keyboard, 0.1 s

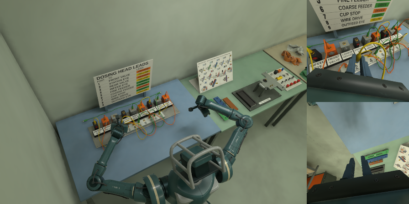R 462 1244 919, 38 91 16, -37 -1 93, 20. L -141 1273 835, 3 62 79, 99 7 -9, 13. Base. Camera 1451, 5 77 63, 100 -7 0

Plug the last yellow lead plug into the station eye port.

L> d4 f6 w15 i2 q1 l1 x3
